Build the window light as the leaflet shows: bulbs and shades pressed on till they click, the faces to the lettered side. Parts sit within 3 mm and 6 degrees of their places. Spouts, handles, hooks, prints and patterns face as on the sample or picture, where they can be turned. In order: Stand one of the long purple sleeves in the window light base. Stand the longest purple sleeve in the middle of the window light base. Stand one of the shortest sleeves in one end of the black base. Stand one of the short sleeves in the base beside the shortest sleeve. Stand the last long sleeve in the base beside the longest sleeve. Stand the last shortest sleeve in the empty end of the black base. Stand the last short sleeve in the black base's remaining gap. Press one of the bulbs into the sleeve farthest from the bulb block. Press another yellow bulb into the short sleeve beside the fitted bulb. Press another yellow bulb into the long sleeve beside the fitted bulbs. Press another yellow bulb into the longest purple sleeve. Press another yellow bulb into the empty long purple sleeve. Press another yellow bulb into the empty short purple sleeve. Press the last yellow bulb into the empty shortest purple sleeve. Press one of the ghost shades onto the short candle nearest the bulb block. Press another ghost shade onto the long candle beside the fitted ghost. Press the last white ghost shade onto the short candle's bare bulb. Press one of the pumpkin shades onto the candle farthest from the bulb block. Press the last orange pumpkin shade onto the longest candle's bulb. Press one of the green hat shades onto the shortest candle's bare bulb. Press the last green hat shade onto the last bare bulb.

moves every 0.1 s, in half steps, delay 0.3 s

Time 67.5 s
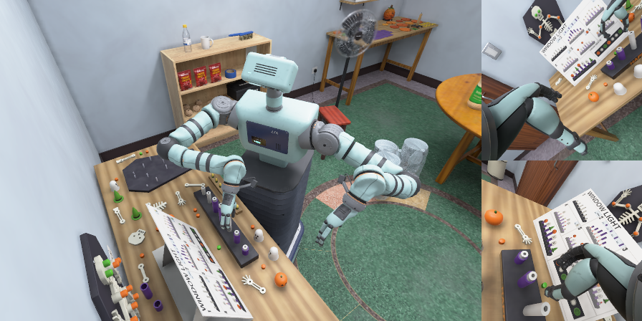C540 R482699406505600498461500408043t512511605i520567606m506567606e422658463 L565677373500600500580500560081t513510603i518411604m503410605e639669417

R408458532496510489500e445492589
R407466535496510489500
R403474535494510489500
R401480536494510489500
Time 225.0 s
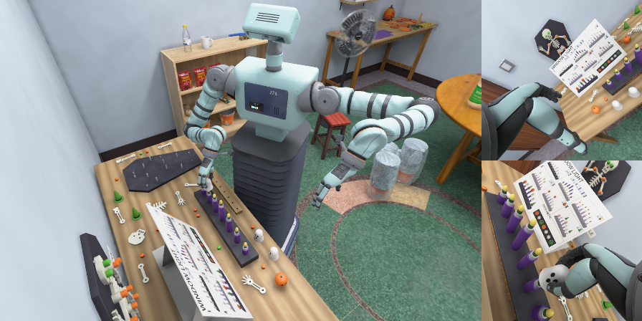C540 R461702453499600500448500414028t513518604i520559605m505558605e436687532 L560647383500600500580500560081t513510603i518411604m503410605e640609436

hold
Rt500503500
Rm500500499
Rt500502500i499498499
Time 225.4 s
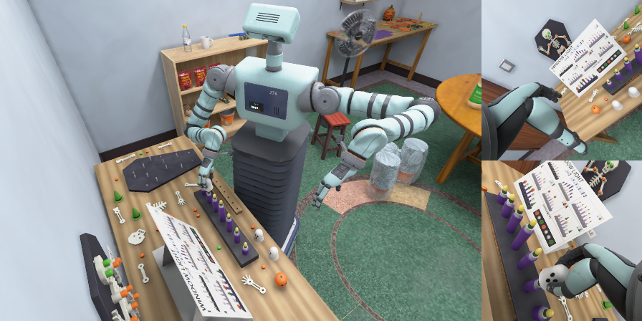C540 R461702453499600500448500414028t513518604i520559606m505559605e436687532 L560647383500600500580500560081t513510603i518411604m503410605e640609436

hold
R498504502m500500501
R496516503500502500500t500503500
R497526505t500506499i500497500m500499500
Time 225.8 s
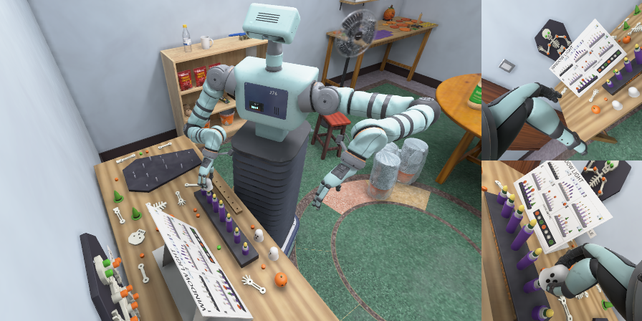C540 R461702453500600500448500414029t513517605i520559605m505559604e436687532 L560647383500600500580500560081t513510603i518411604m503410605e640609436

R497532505t500505499m500498499
R498530502i500496499
R498524502i500496499e489494506
R498518502t501503499m500499500e490494504
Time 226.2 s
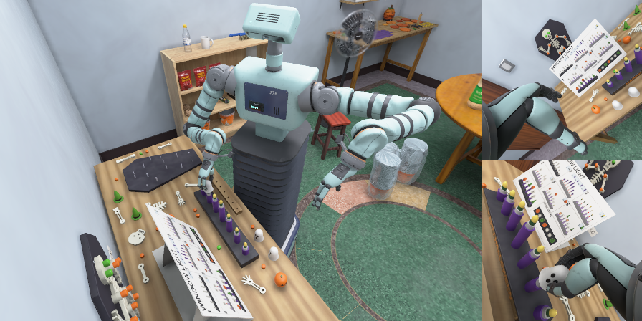C540 R460706453499600500448500415028t513518605i520559605m505559605e435686534 L560647383500600500580500560081t513510603i518411604m503410605e640609436

R498514502i500497500e494496503
R500508502t501503500
Rt501506500m500499500
Rt501507499i499496499m500498500
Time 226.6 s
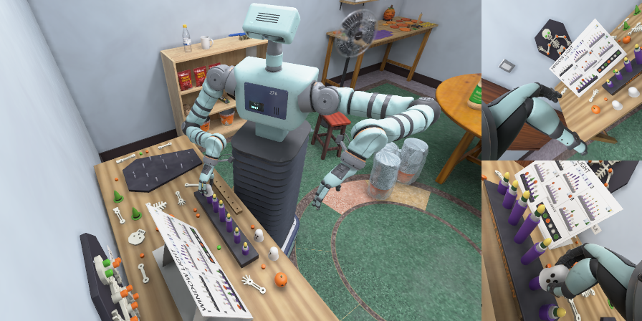C540 R460712453499600500448500415028t513517604i520558605m505559605e434685535 L560647383500600500580500560081t513510603i518411604m503410605e640609436

Rt501506499
Rt501505499m500499500
Rt500502500i500498500
R499498504t500501500i501500500m500501500
R499496504t500499500i500501500
Rt500499500i500502500m500502500
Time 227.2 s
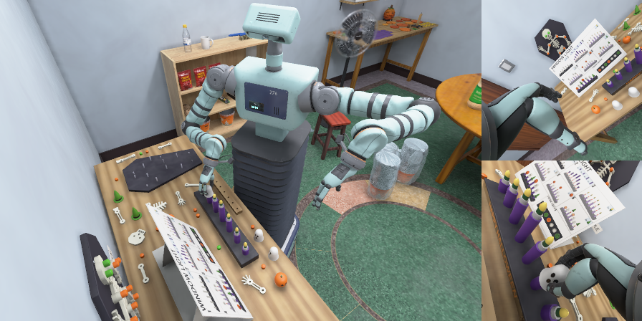C540 R460713454499600500448500415029t513517605i521559606m505559605e433685535 L560647383500600500580500560081t513510603i518411604m503410605e640610436

R500496502t500498500i500503500m500503500
Rt500497500i500503500m500504500
R500494502t500497500i500505500m500504500
R498488502t500498500i499504500m500503500
R498482502i499502500
R500480502
